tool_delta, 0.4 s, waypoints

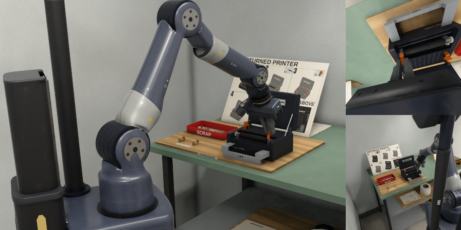R 297 497 1586, 28 91 31, -73 -1 68, 9. Base. Camera 608, -1 26 97, 100 5 0

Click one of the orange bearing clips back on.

R502500506500499500491 B500500500
